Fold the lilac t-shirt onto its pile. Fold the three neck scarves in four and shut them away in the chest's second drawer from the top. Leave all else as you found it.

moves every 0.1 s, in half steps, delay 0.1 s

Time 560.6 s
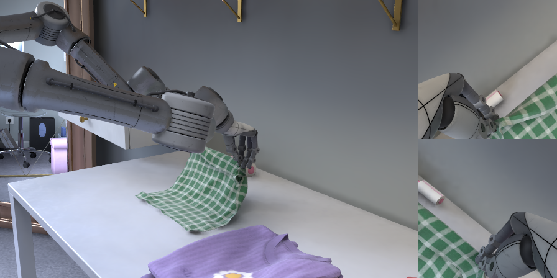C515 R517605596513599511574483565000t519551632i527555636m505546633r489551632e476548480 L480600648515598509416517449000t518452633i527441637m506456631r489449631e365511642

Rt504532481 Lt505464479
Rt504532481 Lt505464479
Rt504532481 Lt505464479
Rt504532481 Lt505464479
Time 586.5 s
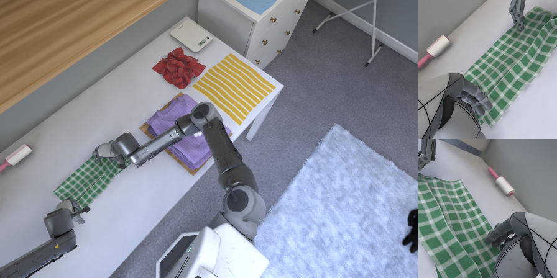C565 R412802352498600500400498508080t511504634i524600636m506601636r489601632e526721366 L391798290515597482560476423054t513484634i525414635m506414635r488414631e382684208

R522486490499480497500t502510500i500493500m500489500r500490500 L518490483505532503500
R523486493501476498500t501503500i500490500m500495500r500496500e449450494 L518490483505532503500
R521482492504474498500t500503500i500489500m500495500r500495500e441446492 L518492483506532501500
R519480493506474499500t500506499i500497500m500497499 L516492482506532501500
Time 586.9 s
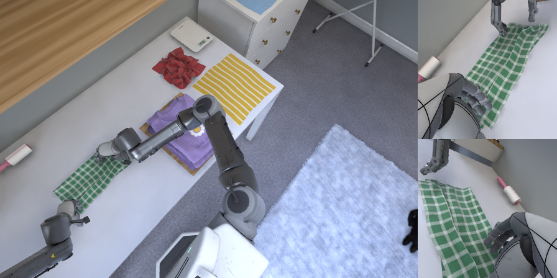C565 R416797352499600499400499494060t513514634i525593636m506589636r489590632e528712369 L393794288508598485540483410054t513484634i525414635m506414635r488414631e382682202

R517480492507472500500t502524496i499490499m500492498 L518492483506532501500
R518478494511470502500t500499500i500498500m500499500 L518492483506532501500
R516476493512470503500t499493501 L519492484506532501500
R510478492511472502500e432458481 L521492489504532500500
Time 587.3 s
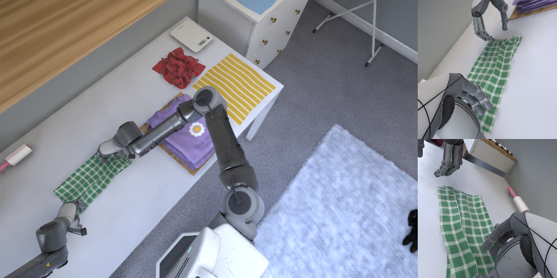C565 R419792351500600498403500478039t515528632i524583635m506583634r489587632e528701371 L396791286502599489517489402054t513484634i525414635m506414635r488414631e381681195

R505482492509476501500e433472479 L523496498503534499500
R502486489506480501500e433492479 L522498507503534499500
R501488487504484500500e443512481 L524498510504532498500
R503488480504484500500e445528482 L527498510504532498500
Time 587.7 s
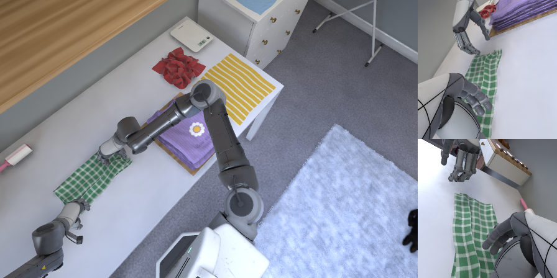C565 R422789349501600498408500460053t513516634i525585636m506586635r489587632e525692370 L399788287499600493491493401054t513484634i525414635m506414635r488414631e381678195

R506490475504482498500e451542484 L525496509503532499500
R507490474504480498500e457548485 L525498509501532498500
R509492470503478499500e459558486 L525498509502532497500
R512494465501476498500e457558485 L524496510504532498500
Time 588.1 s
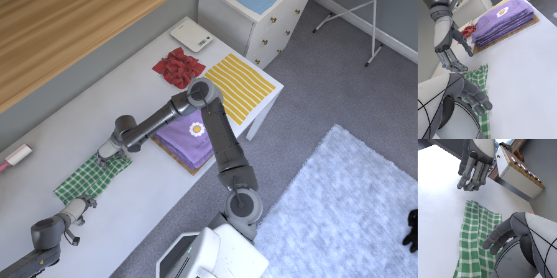C565 R421786347500600500416500445053t513516634i525585636m506586635r489587632e523689369 L404786290499600497467497406054t513484634i525414635m506414635r488414631e383675200

R512494465501476498500 L524498510504532498500
R511492464501478498500 L519500507501526498500
R511496467501484498500 L515504502500518500500
L507502500500508500500
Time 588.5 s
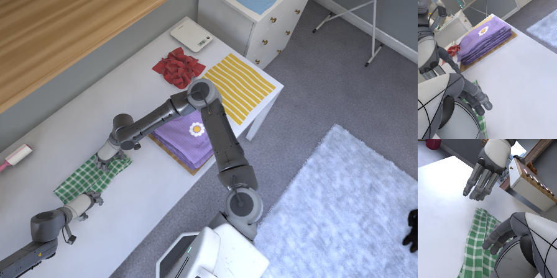C565 R422785343500600499425499434053t513516634i525585636m506586635r489587632e523691369 L408785293500600500446500416054t513484634i525414635m506414635r488414631e384672207

R508500476503494499500
L504506493
hold
hold
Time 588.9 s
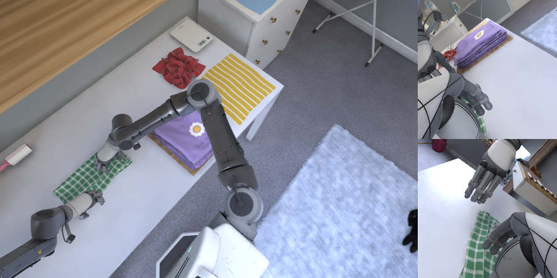C565 R422784342500600499427500431053t513516634i525585636m506586635r489587632e523691369 L409784294500600500442500418054t513484634i525414635m506414635r488414631e384671208

hold
R510500480
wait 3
B502501500
R508500479 B509502500
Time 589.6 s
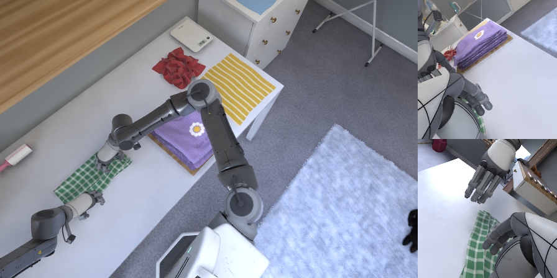C565 R422784342500600499427500431053t513516634i525585636m506586635r489587632e523691369 L409784294500600500443500418054t513484634i525414635m506414635r488414631e384671208

B519504500
B528507500
R501506491 B534509500
R501502494 B537509500
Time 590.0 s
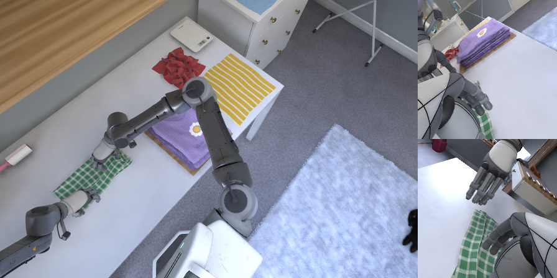C565 R416784345500600499428499431053t513516634i525585636m506586635r489587632e516692373 L403784298499600500443500418054t513484634i525414635m506414635r488414631e378671212

R505498492503500499500 B538509500
R504498493 B534509500
R482506524501504498500 B527507500
R472528534 L475524525 B523505500
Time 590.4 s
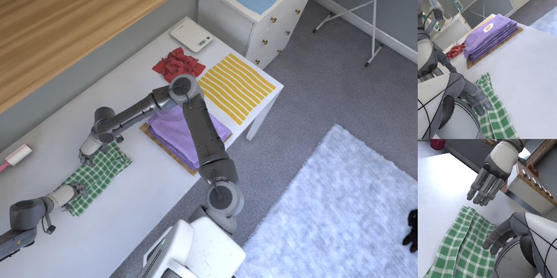C565 R403781350499600501428500431053t513516634i525585636m506586635r489587632e495696380 L389782302499600501443500418054t513484634i525414635m506414635r488414631e361672224

R481520523498502499500 B516503500
L498498503
R513484494
L511486490
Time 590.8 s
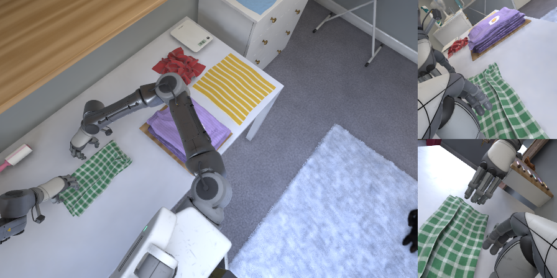C565 R393786357501600499427500431053t513516634i525585636m506586635r489587632e491697382 L380786309501600499443500418054t513484634i525414635m506414635r488414631e357673228

hold
R492508505
hold
hold
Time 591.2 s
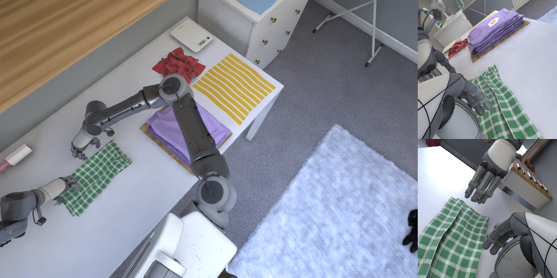C565 R394785356500600500427500432053t513516634i525585636m506586635r489587632e490698382 L381785308500600500443500418054t513484634i525414635m506414635r488414631e358673228

hold
hold
hold
R496502495 L506502506
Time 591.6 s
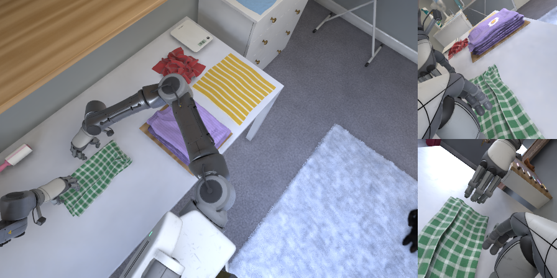C565 R395785356500600500427500432053t513516634i525585636m506586635r489587632e491697382 L382785308500600500443500418054t513484634i525414635m506414635r488414631e357673228

R492506490500498500500 L514504511500502500500
R491508485499496502500 L523504517
R488510481499496502500 L528506520501502498500
R488510478499496502500 L530508523503504499500
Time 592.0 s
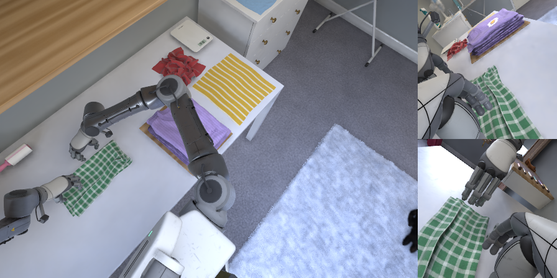C565 R393786355500600500428500430053t513516634i525585636m506586635r489587632e489699381 L384786310500600500442500419054t513484634i525414635m506414635r488414631e358674230

R487510480499494502500 L528508522502504501500
R487512480 L528506522500504500500
R488516481500496500500 L530506523501504498500
R491518485499496502500 L530508523
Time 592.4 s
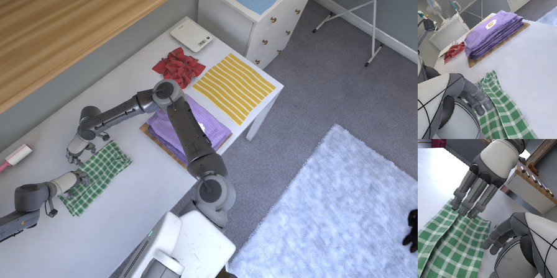C565 R390789350499600499431499428053t513516634i525585636m506586635r489587632e485702379 L390788316500600500439500420054t513484634i525414635m506414635r488414631e359677236

R494520487499496502500 L528510522503502499500
R496522488 L525516520
R494522487502498501500e480518487 L522522518502502501500
R493522489502496501500e482518487 L520526517500504500500
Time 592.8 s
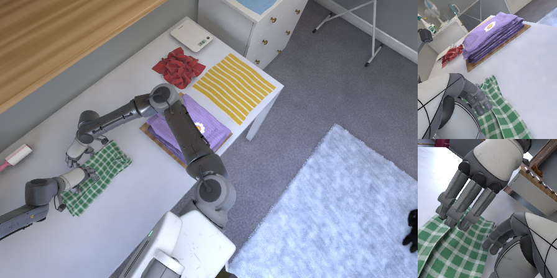C565 R388794348499600498433498426053t513516634i525585636m506586635r489587632e482707377 L396791321501600501438502422054t513484634i525414635m506414635r488414631e361681241

R493522489e482524487 L520526517
R494524487500498500500e485526486 L520526517503502499500
R496524488499496502500e485526486 L519526514503502499500
R496524491e485526486 L518528513
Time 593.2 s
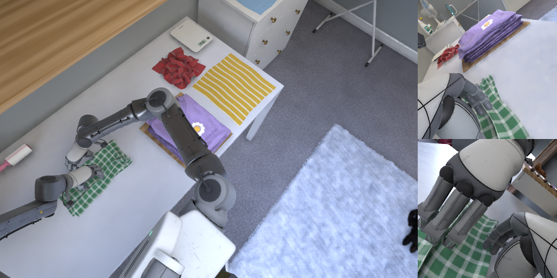C565 R386799345499600498434498425053t513516634i525585636m506586635r489587632e479711375 L400797325502600502436502423054t513484634i525414635m506414635r488414631e362687246

R500524496500500500500e489526488 L516530512500502500500
R501526498 L509532508
R501526498 L503534502
R501518498 L501528498
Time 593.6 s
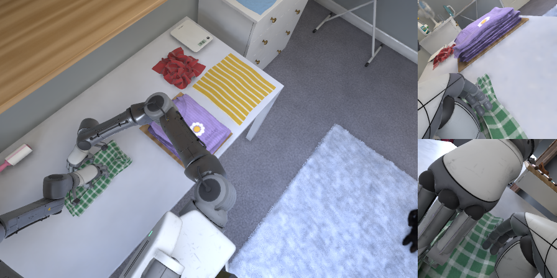C565 R385806344499600498435497424053t513516634i525585636m506586635r489587632e478715373 L403804328502600501435502424054t513484634i525414635m506414635r488414631e364694250

R502512497 L502520497
hold
L501502498
R503502499
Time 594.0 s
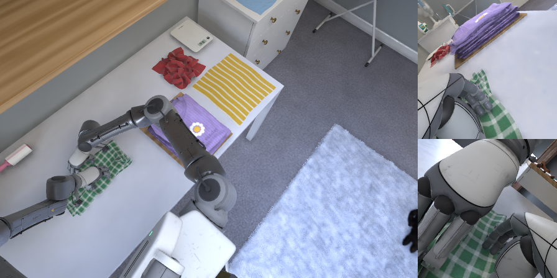C565 R385808344498600498435497424053t513516634i525585636m506586635r489587632e477717372 L403808328502600502435502424054t513484634i525414635m506414635r488414631e365699250

hold
Rt500501500i500499500m500499500r500499500 Lt500498499r500501500
Rt501504500i500496500m500496500r500495500 Lt501495500i500504500m500504500r500504500
R501502498t501505500i500495500m500495500 Li500505500m500505500r500505500
Ri500495500m500495500r500494500 L501502498i500505500r500505500
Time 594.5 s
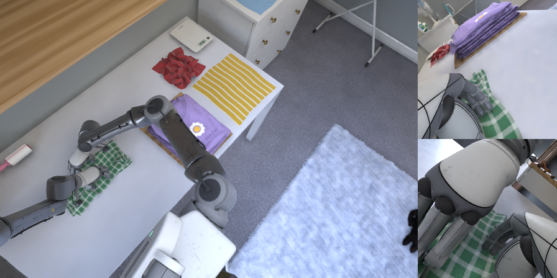C565 R385809344499600498435498424050t513517634i525583636m506583635r489584632e477717372 L403808328501600502435502424051t513483634i525416635m506416635r488417631e365699250

Ri500494500m500495500r500494500 Lt501495500i500505500m500505500r500505500
Rt501504500i500494500m500495500r500494500 Li500504500m500505500r500505500
Rt501504500i500494500m500495500r500494500 Lt501495500i500504500m500505500r500505500
Rt501505500i500494500m500495500r500494500 Lt501495500i500504500m500505500r500505500
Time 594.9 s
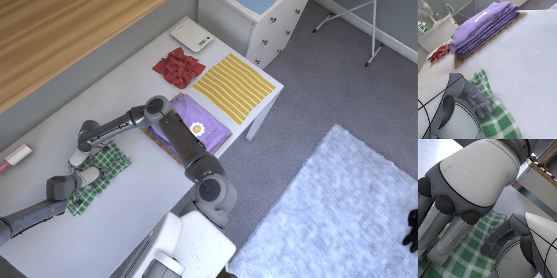C565 R385809344499600498435498424040t513519634i525576636m506577635r489576632e477717372 L403808328501600501435502424043t513481634i525422635m506422635r489423631e365698250

Rt501505500i500494500m500495500r500494500 Lt501494500i500504500m500505500r500505500
Rt501505500i500494500m500495500r500494500 Lt501494500i500504500m500505500r500505500
Rt501505500i500494500m500495500r500494500 Lt501494500i500504500m500505500r500505500
Rt501506500i500494500m500495500r500494499 Lt501493500i500504500m500505500r500505500
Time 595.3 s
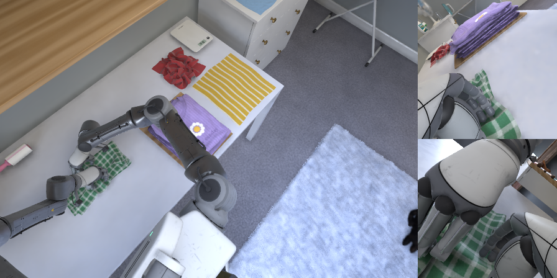C565 R385809344499600498435498424030t514522634i525568636m506570635r489568632e477717372 L403808328501600501435502424035t514479635i525427635m506428635r489430631e365698250

Rt501506500i500494500m500495500r500494499 Lt501493500i500504500m500505500r500505500
Rt501506500i500494500m500495500r500494500 Lt501492500i500504500m500505500r500505500
Rt501506500i500493500m500495500 Lt501492499i500504500m500505500r500505500
Rt501507500i500493499m500495500r500495500 Lt501492499i500504500m500505500r500505500
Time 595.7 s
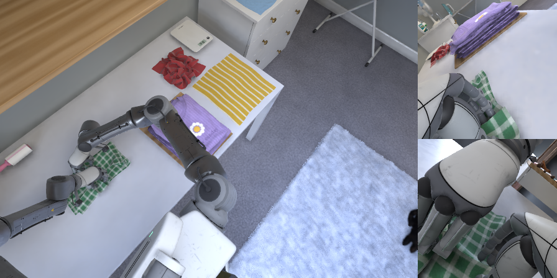C565 R385808344498600498435498424019t515527634i525561636m506564635r489561631e477718372 L403808328501600501435502424024t515474635i525432635m506434635r489436631e365698250

Rt501507500i500493499m500495500r500494500 Lt501492500i500504500m500505500r500505500
Rt501507500i500494499m500495500r500495500 Lt501494500i500504500m500505500r500505500
Rt501507500m500495500r500495500 Lt501494500i500504500m500505500r500505500
Rt501508500m500495500r500496500 Lt501493500i500504500m500505500r500506500
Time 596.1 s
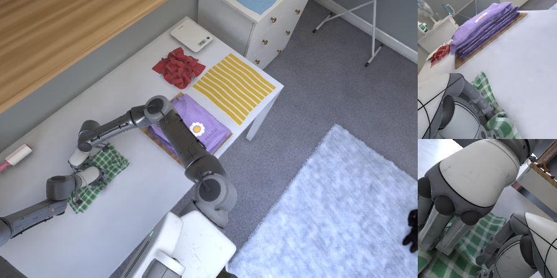C565 R385808344498600498435498424006t516533635i526554636m506558635r489555632e477718372 L403808328501600502435502424012t516467635i525438635m506440635r489442632e365699250

Rt501508499i499498499m500495500 Lt501493500i500504500m500505500r500506500
Ri499497499m500499499 Lt501492499i500504500m500505499
Rt503523492i496488495m500494497 Lt502491499i500505500m500506499
Rt505537483i494480490m499490494 Lt501496499i500505500
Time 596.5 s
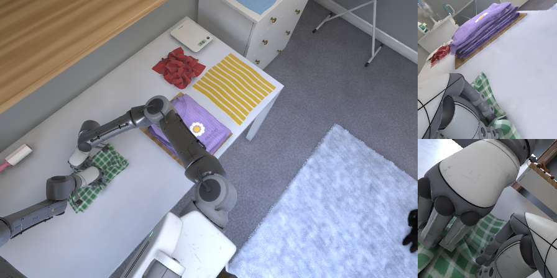C565 R385808344498600498435497424001t516536635i525553635m506555635r489551632e477718372 L403808328502600502435502424004t516463635i525442635m506445636r489448632e365699250

Rt506544477i493476487m499488493 Li500505500m500501500
Rt506543477 Lt501490498i499502499m500503499
Rt506543477 Lt503473491i497510495m500507496
Rt506543477m497488494 Lt505459482i495517491m499512494
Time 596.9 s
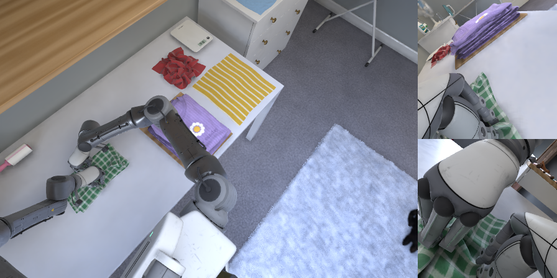C565 R385808344498600498435497424000t516538635i525552635m509554635r489551632e477718372 L403808328502600502435503424001t516463636i525447635m507445636r489448632e365699250

Rt506543477 Lt507452475i495522488m499515492
Rt506543477 Lt507453475
Rt506543477 Lt506455476
Rt506543477 Lt506455476
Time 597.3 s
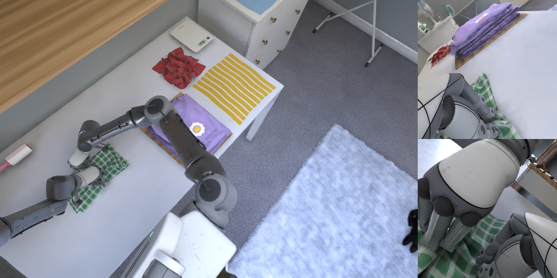C565 R385808344498600498435497424000t516538635i525552635m509554635r489551632e477718372 L403808328502600502435503424000t517459635i524445636m503445636r489449632e365699250

Rt506543477 Lt506456476m502515492
Rt506543477 Lt506456476
Rt506543477 Lt506456476
Rt506543477 Lt506456476i495524487
Rt506543477 Lt506456476
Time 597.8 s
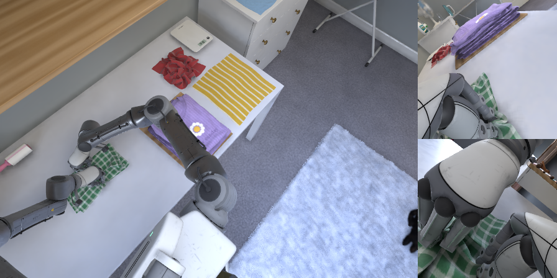C565 R385808344498600498435497424000t516538635i525552635m509554635r489551632e477718372 L403808329502600502435503424000t517459635i525444636m508444637r488448632e365699250

Rt506543477 Lt506456476
Rt506543477 Lt506456476
Rt506543477 Lt506456476
Rt506543477 Lt506456476
Rt506543477 Lt506456476
Rt506543477 Lt506456476
Rt506543477 Lt506456476
Rt506543477 Lt506456476
Rt506543477 Lt506456476
Rt506543477 Lt506456476
Rt506543477 Lt506456476
Rt506543477 Lt506456476
Rt506543477 Lt506456476
Rt506543477 Lt506456476
Rt506543477 Lt506456476
R503502502t506543477 L500504496t506456476
R503498502t506543477 L500498496t506456476
R503490499t506543477 L502490497t506456476
R503482499t506543477 L502482497t506456476
R503476499t506543477 L502476497t506456476
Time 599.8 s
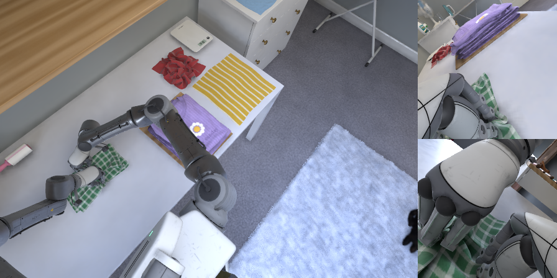C565 R385807344499600498435497424000t517539635i525552635m509554635r489551632e478717372 L403807328502600502435503424000t517459635i525445636m508444637r488448632e364698250

R503474499t506543477 L502476497t506456476
R501474498t506543477 L502476497t506456476
R501474498t506543477 L501476498t506456476
R500476500t506543477e497486501 L501476498t506456476
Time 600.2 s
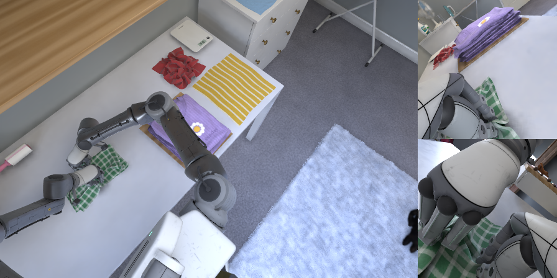C565 R385802344498600498435497424000t517539635i525552635m509554635r489551632e479714374 L403802328502600502435503424000t517459635i525445636m508444637r488447632e364693249

R501476498t506543477e497486501 L502476497t506456476
R501478498t506543477e496490500 L502480497t506456476
R501484498t506543477 L501486498t506456476
R501490498t506543477 L501490498t506456476
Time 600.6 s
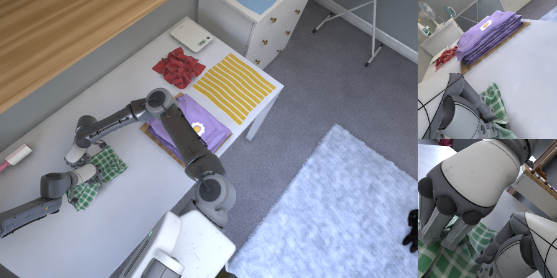C565 R385798344498600498435497424000t517539635i525552635m509554635r489551632e479709375 L403798328502600502435503424000t517459635i525445636m508444637r488447632e364689249

Rt506543477 Lt506456476
Rt506543477 Lt506456476
Rt506543477 Lt506456476
Rt506543477 Lt506456476
Rt506543477 Lt506456476
Rt506543477 Lt506456476
Rt506543477 Lt506456476
Rt506543477 Lt506456476
Rt506543477 Lt506456476
R501494498t506543477 L502494497t506456476
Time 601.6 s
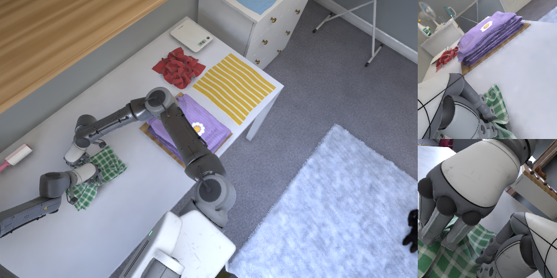C565 R385797344498600498435497424000t517539635i525552635m509554635r489551632e479709375 L403796328502600502435503424000t517459635i525445636m508444637r488447632e364687249

R501486498t506543477 L502488497t506456476
R502476501t506543477 L504478498t506456476
R502466501t506543477 L504468498t506456476
R500460500t506543477 L504462498500502500500t506456476
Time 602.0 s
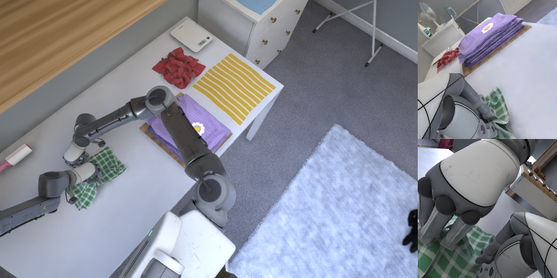C565 R385793344498600498435497424000t517539635i525552635m509554635r489551632e479707375 L403793328502600502435503424000t517459635i525445636m508444637r488447632e364685249

R500458500500502500500t506543477 L504460498t506456476
R500460500t506543477 L502460497t506456476
R500460500t506543477e499478502 L502460497500500500500t506456476
R502460501t506543477e499476502 L504462498t506456476
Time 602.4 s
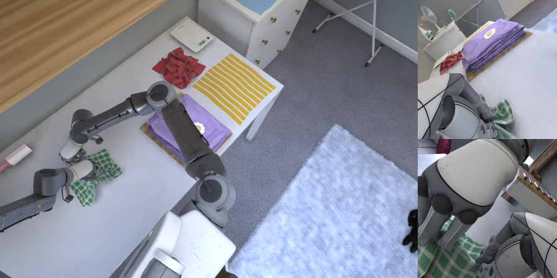C565 R385784344498600498434497425000t517539635i525552635m509554635r489551632e481701377 L404784328502600502434503425000t517459635i525445636m508444637r488447632e365675248

R502458501500502500500t506543477 L504462498t506456476
R500458500t506543477 L505462496t506456476
R499458502t506543477 L503460495t506456476
R499460502t506543477 L502460497t506456476
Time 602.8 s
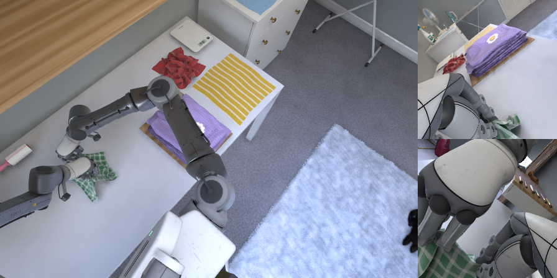C565 R385777344498600498434497425000t517539635i525552635m509554635r489551632e482696378 L404776328502600502434503425000t517459635i525445636m508444637r488448632e366670247

R499460502t506543477 L504462498t506456476
R499458502t506543477 L505462496t506456476
R500458500t506543477e497478498 L503462495t506456476
R502464501t506543477 L503466495t506456476
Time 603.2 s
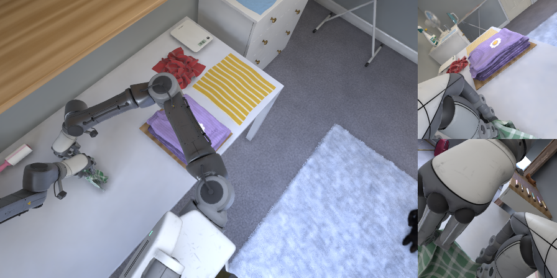C565 R385768344498600497434497425000t517539635i525552635m509554635r489551632e483692378 L404768328501600502434503425000t517459635i525445636m508444637r488448632e368662246

R499470502t506543477 L505472496t506456476
R499480502t506543477 L504482498t506456476
Rt506543477 Lt506456476
Rt506543477 Lt506456476
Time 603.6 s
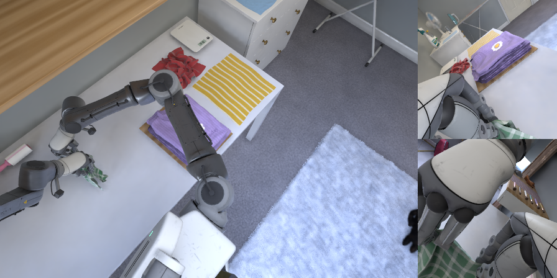C565 R385763344498600498434497425000t517539635i525552635m509554635r489551632e483688378 L404763328501600502434503425000t517459635i525445636m508444637r488448632e370656245

Rt506543477 Lt506456476
Rt506543477 Lt506456476
Rt506543477 Lt506456476
Rt506543477 Lt506456476
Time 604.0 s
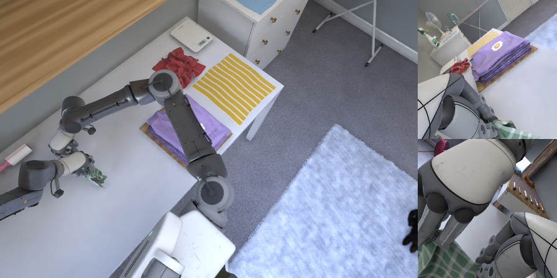C565 R385763345498600497434497425000t517539635i525552635m509554635r489551632e483688378 L404763328501600502434503425000t517459635i525445636m508444637r488448632e370656245

Rt506543477 Lt506456476
Rt506543477 Lt506456476
Rt506543477 Lt506456476
Rt506543477 Lt506456476
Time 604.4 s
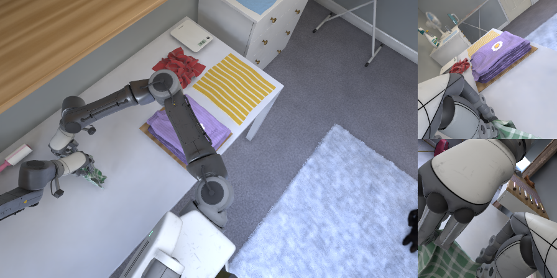C565 R385763345498600497434497425000t517539635i525552635m509554635r489551632e483688378 L404763328501600502434503425000t517459635i525445636m508444637r488448632e370656245

Rt506543477 Lt506456476
Rt506543477 Lt506456476
Rt506543477 Lt506456476
Rt506543477 Lt506456476
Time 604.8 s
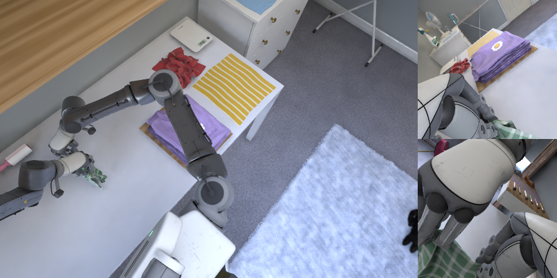C565 R385763345498600497434497425000t517539635i525552635m509554635r489551632e483688378 L404763328501600502434503425000t517459635i525445636m508444637r488448632e370656245

Rt506543477 Lt506456476
Rt506543477 Lt506456476
Rt506543477 Lt506456476
Rt506543477 Lt506456476
Rt506543477 Lt506456476
Rt506543477 Lt506456476
Rt506543477 Lt506456476
Rt506543477 Lt506456476
Rt506543477 Lt506456476
Rt506543477 Lt506456476
Rt506543477 Lt506456476
Rt506543477 Lt506456476
Rt506543477 Lt506456476
Rt506543477 Lt506456476
Rt506543477 Lt506456476
Rt506543477 Lt506456476
Rt506543477 Lt506456476
Rt506543477 Lt506456476
R502504504t506543477 L506506499t506456476
R505510508t506543477 L509512501499500502500t506456476
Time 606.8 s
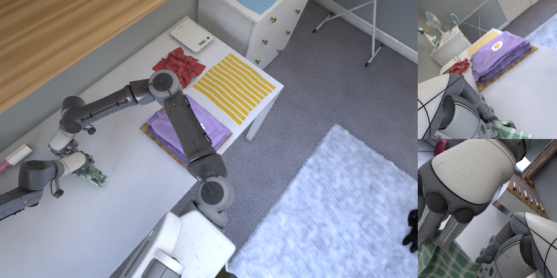C565 R385763345498600497434497425000t517539635i525552635m509554635r489551632e483688378 L404763328501600502434503425000t517459635i525445636m508444637r488448632e370656245

R507520511499500502500t506543477 L511522505t506456476
R510526514498500503500t506543477 L514528508497500501500t506456476
R511528516t506543477 L514530511497500501500t506456476
R513526517499500502500t506543477 L514528511496500502500t506456476
